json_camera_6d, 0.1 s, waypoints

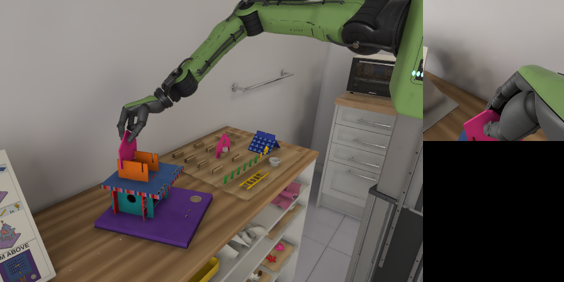R -232 -10 848, -26 94 -21, -95 -20 24, 0, tips 15 39 124, 23 53 125, 7 53 125, -10 43 56. Base. Camera 1439, 3 -92 -39
{"arm": {"position": [-0.232, -0.010, 0.848], "rotation": [-0.188, -0.259, -0.947, -0.948, -0.204, 0.244], "gripper": 0.000, "thumb": [0.015, 0.039, 0.124], "index": [0.023, 0.053, 0.125], "middle": [0.007, 0.053, 0.125], "ring": [-0.010, 0.043, 0.056]}, "base": [0.000, 0.000, 0.000]}

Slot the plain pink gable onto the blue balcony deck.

{"arm": {"position": [-0.233, 0.002, 0.854], "rotation": [-0.188, -0.260, -0.947, -0.948, -0.204, 0.244], "gripper": 0.000, "thumb": [0.015, 0.049, 0.121], "index": [0.022, 0.049, 0.123], "middle": [0.005, 0.048, 0.122], "ring": [-0.010, 0.042, 0.056]}, "base": [0.000, 0.000, 0.000]}
